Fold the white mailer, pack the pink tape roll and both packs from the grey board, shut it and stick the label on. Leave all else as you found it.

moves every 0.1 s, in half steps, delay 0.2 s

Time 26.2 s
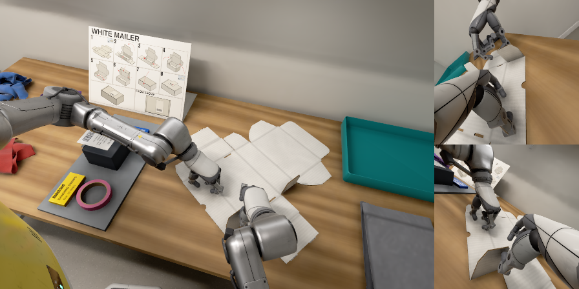C549 R523676341484596521507480598017t516531622i517581623m506547581r489544571e534654221 L497690365500600500407500537022t515477620i518424621m507453579r489456570e390634400

R489516519507524520500t499494500
R491518516505524519500
R493522512505524519500t500497500
R494526510505524519500
R498526508506524522500t500499499
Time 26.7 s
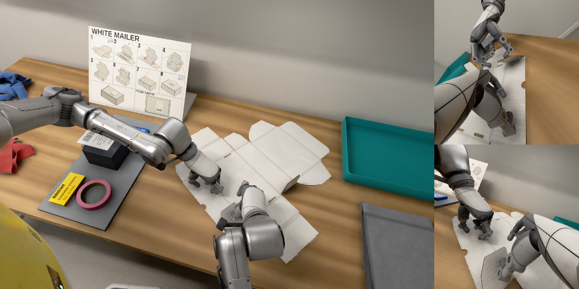C549 R520679347471591531533478592028t515520623i517581623m506547581r489544571e520664224 L497690365500600500407500537022t515477620i518424621m507453579r489456570e390634400

R500528504506524522500t500500499
R500522500504520514500t500501499
R500512500501510505500
R501486498499498497500t500501500
R504456493498486487500
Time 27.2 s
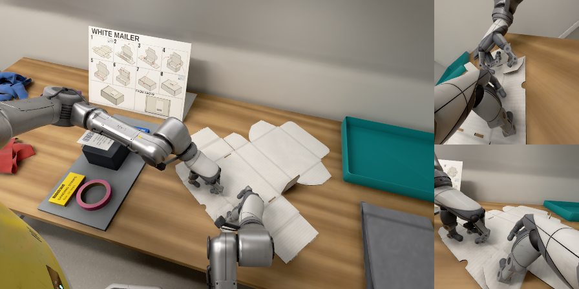C549 R519685349463583542555483582028t515519622i517581623m506547581r489544571e506671224 L497690365500600500407500537022t515477620i518424621m507453579r489456570e390634400

R512442479497478482500
R524446463496476479500
R525450461494476478500
R515450474494476478500
R520466481495478481500 L498502499
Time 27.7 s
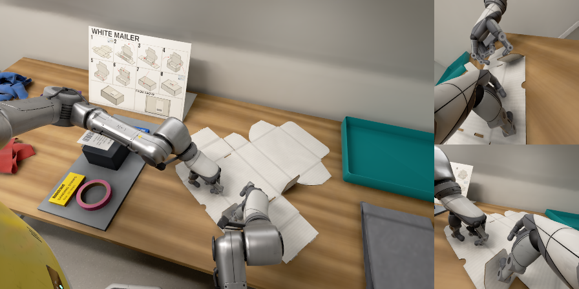C549 R522675345468588536542479588028t515520622i517581623m506547581r489544571e517665221 L497690365500600500407500537022t515477620i518424621m507453579r489456570e390634400

R544494479495480485500 L497476498
R563512474496482486500 L512466511
R567516471498484487500 L540476530t500502500i500498501m500500501r500500502
R565520470498484487500 L559490545
R566520473496484486500 L564496550
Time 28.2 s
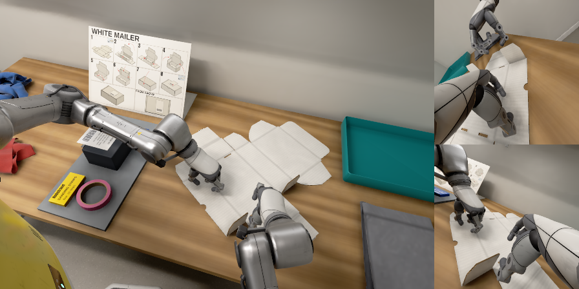C549 R532671338478594527520478595028t515520622i517581623m506547581r489544571e534653216 L498686366500600500407500537025t515478622i517420623m507453579r489456570e391632401

R566520473496484486500 L564498550
R564520472497484485500 L564498550
R562518471497484485500 L547504538
R562518471496484486500 L521516516
R561518473496486486500 L501524503
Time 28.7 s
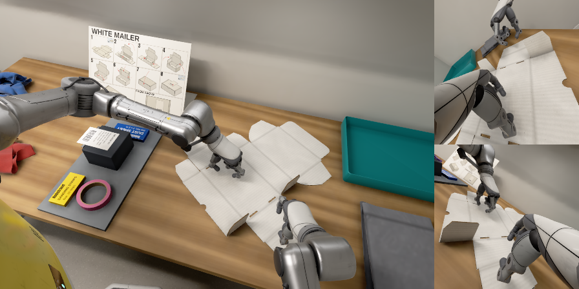C549 R551677331487597521503479598028t515520622i517581623m506547581r489544571e544640209 L515685380500600500407500537027t515479622i517419624m507453580r489456572e406627403

R557516477496486486500 L496526500
R545512482497490489500 L497520498
R525508489499494495500 L496518500
R510504494 L496518500
Lt500499501
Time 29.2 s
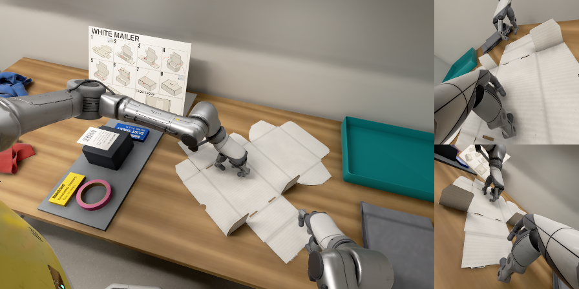C549 R567681324496598517487482598028t515520622i517581623m506547581r489544571e550630207 L518689382501600500407501537027t515480621i517420623m507453580r489456572e408629402

Li499499502
Lt500498502
Li499498502
R499510502
R498530503 Li499498502
R498536503 Lt500497502i499497502
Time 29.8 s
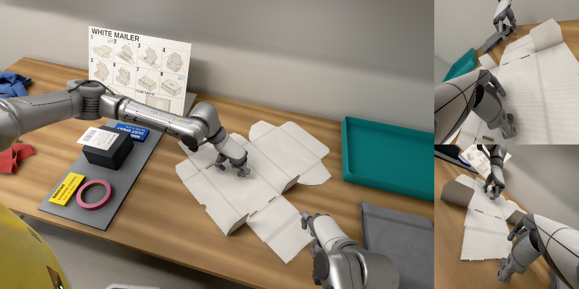C549 R569682323497598517486483597028t515520622i517581623m506547581r489544571e550630207 L518689382501600500407501537027t515480621i517420623m507453580r489456572e409629402

R499526502 Li499497503
R497514505
R490504513 Lt500497502
R487504515
R488504514t500501501 Li499496502
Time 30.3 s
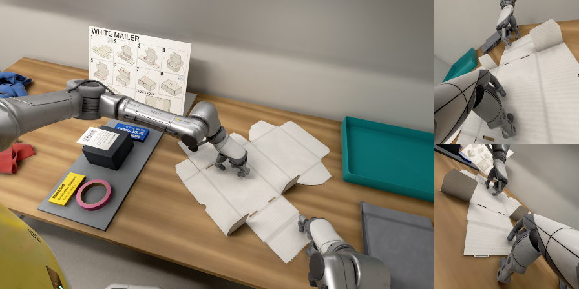C549 R568689324497598517486483597028t515520621i517581623m506547581r489544571e549633209 L518689382501600500407501537027t515480622i517420623m507453580r489456572e409629402

R491502511
R493498508
R493490505
R493480505t501504501
R494470506t501506500 Li499495502
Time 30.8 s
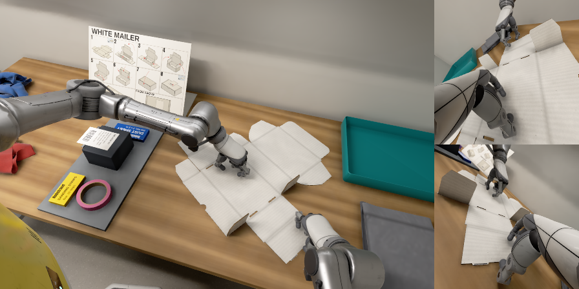C549 R567688326497599517486483598030t514517622i517581623m506547581r489544571e549634211 L518689382501600500407501537027t515480622i517420623m507453580r489456572e409629402

R493468508
R490470510t502508499 Lt501496501
R487472515500500500500t502509498
R485472519t502510498 Li499494502
R482474520t502512498
